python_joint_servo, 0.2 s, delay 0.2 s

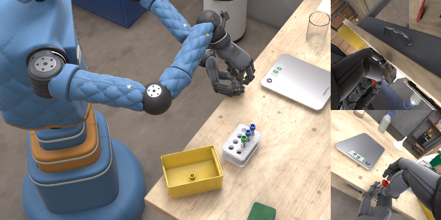R joints 93 30 -78 85 47 -103 91, 650 -235 82, 0 0 -100, 70 -72 0, 31, tips 17 22 123, 26 70 125, 6 70 124, -13 41 63. L joints 83 -7 -97 54 -2 1 -21, 659 -237 30, 88 -48 -3, 46 82 33, 0, tips 27 -50 119, 25 -60 123, 6 -32 82, -13 -48 117. Torso joints 303. Camera 314 -1375 1409, 5 62 -78, 98 -17 -7
right.servo_j([1.623, 0.531, -1.353, 1.480, 0.823, -1.801, 1.596])
right.gripper.move(0.031)
right.move_thumb(0.017, 0.022, 0.123)
right.move_index(0.026, 0.070, 0.125)
right.move_middle(0.006, 0.070, 0.124)
right.move_ring(-0.013, 0.041, 0.063)
left.servo_j([1.442, -0.124, -1.700, 0.940, -0.041, 0.021, -0.374])
left.gripper.move(0.000)
left.move_thumb(0.027, -0.050, 0.119)
left.move_index(0.025, -0.060, 0.123)
left.move_middle(0.006, -0.032, 0.082)
left.move_ring(-0.013, -0.048, 0.117)
torso.move(0.303)

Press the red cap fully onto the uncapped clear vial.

right.servo_j([1.625, 0.534, -1.351, 1.485, 0.825, -1.805, 1.596])
right.gripper.move(0.030)
right.move_thumb(0.017, 0.023, 0.123)
right.move_index(0.025, 0.070, 0.125)
right.move_ring(-0.013, 0.040, 0.066)
left.servo_j([1.439, -0.125, -1.698, 0.938, -0.043, 0.022, -0.377])
left.move_thumb(0.026, -0.065, 0.110)
left.move_index(0.024, -0.048, 0.118)
left.move_middle(0.006, -0.038, 0.092)
left.move_ring(-0.012, -0.039, 0.112)
